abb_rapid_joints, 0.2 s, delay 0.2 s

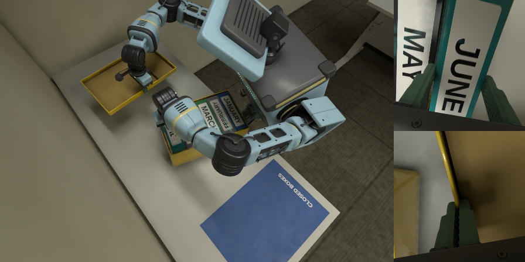R joints 133 43 -104 95 102 -87 29, 534 -241 202, 0 0 -100, 36 -93 0, 3. L joints 133 8 -104 87 -72 79 -16, 487 -17 184, 0 0 -100, 100 -2 0, 59. Torso joints 416. Base. Camera 566 438 1022, -19 -42 -89, -92 39 1
T_ROB_R: MoveAbsJ [133.0,43.1,-104.1,95.0,102.5,-86.7,29.2], vmax, fine, tool0;
T_ROB_R: g_MoveTo 3.1;
T_ROB_L: MoveAbsJ [132.6,8.2,-104.3,87.3,-72.4,79.3,-16.0], vmax, fine, tool0;
T_ROB_L: g_MoveTo 59.1;
Set_torso [416.2];
Set_base [0.0,0.0,0.0];

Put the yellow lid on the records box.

T_ROB_R: MoveAbsJ [133.1,43.1,-104.1,95.1,102.4,-86.7,29.3], vmax, fine, tool0;
T_ROB_R: g_MoveTo 0.2;
T_ROB_L: MoveAbsJ [131.3,8.1,-105.0,87.4,-73.6,78.2,-15.7], vmax, fine, tool0;
T_ROB_L: g_MoveTo 45.1;
Set_base [0.1,-0.2,0.0];
